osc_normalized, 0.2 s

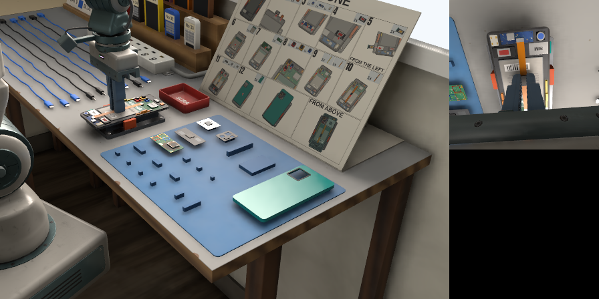R 370 28 39, 0 0 -100, 31 95 0, 7. Camera -329 -668 509, 73 46 -50, 55 -84 3

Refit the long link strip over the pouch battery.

[0.000, -0.003, -0.003, 0.000, 0.000, 0.000, 0.60]
